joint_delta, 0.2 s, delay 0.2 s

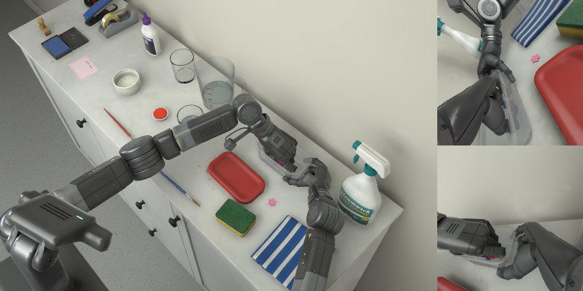R joints 70 21 -50 62 -98 40 -142, 710 -24 882, 0 85 -52, 100 0 0, 49, tips 15 2 124, 16 87 125, 6 45 63, -10 43 56, -22 42 50. L joints 88 4 -52 34 80 -74 -67, 698 29 868, 21 2 -98, -10 100 0, 17, tips 17 -24 107, 17 -69 108, 6 -44 70, -10 -41 61, -21 -40 55. Torso joints 194. Camera 140 -426 1966, 35 47 -81, 74 -67 -7

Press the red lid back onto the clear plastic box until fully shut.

R499500499498499500499485t500523499i502478498m500499501r500500500l501499501 L507509491519509493516501t500500500i500499500m500500503r500500503l500502504
